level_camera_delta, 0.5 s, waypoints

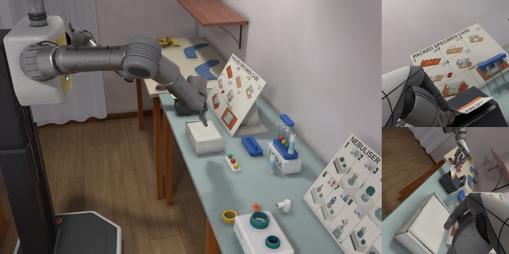R 49 779 1478, 32 94 7, -22 0 97, 33, tips 13 17 134, 16 85 135, 7 47 80, -11 43 71. L -95 848 1955, 46 88 -14, -89 45 -12, 0, tips 18 -45 134, 18 -55 136, 7 -48 68, -11 -47 60. Base. Camera 965, 0 48 88, 100 0 0

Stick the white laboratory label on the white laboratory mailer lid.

R500500500500500500499t500500500i500500500m500500499r500500500 L508463502491501480500t502481492i504521490m500500500r500500500 B500500500
